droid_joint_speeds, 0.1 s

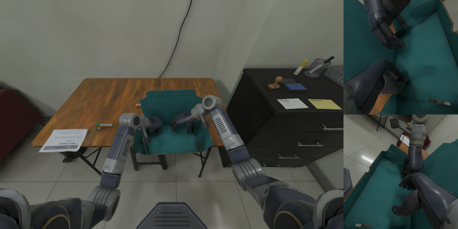R joints 18 40 -37 74 60 -89 -58, 506 -54 62, -4 5 -100, 12 99 4, 61, tips 15 11 125, 21 85 125, 4 88 126, -13 90 122, -27 94 108. L joints 12 22 -23 89 28 -75 -48, 528 93 23, 17 10 -98, -54 84 -1, 0, tips 16 -39 124, 23 -51 126, 4 -51 124, -13 -51 120, -27 -49 109. Torso joints 529. Base. Head 0 48. Camera 111 0 638, 67 0 -74, 0 -100 0

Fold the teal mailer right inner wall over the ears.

[0.42, 0.11, -0.09, 0.21, 0.34, -0.21, -0.06, 0.54, 0.003, 0.044, -0.003, 0.000, -0.053, -0.001, 0.000, -0.044, 0.001, 0.000, -0.040, 0.000, -0.004, -0.014, -0.001, 0.00, 0.01, 0.00, 0.02, 0.00, -0.02, 0.01, 1.00, 0.000, 0.000, 0.000, 0.000, 0.000, 0.000, 0.000, 0.000, 0.000, 0.000, 0.000, 0.000, 0.000, 0.000, 0.000, -0.008, 0.000, 0.000, 0.00, 0.00, 0.00]
